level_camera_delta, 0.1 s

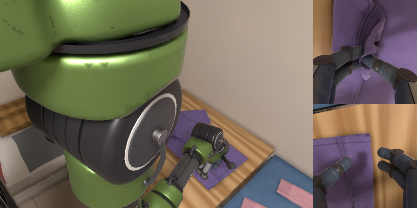R 232 733 531, 0 100 0, -81 0 -59, 40, tips 0 -29 145, 12 28 147, -12 28 147. L 93 773 789, 12 99 12, 69 -17 70, 0, tips 0 4 140, 12 -6 143, -12 -7 144. Base. Camera 819, 3 63 78, 100 -5 0

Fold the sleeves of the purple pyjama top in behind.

R500500500500500500501t500500501i500500500m500500500 L491499493502500498500t500481488i500516492m500517491 B500500500
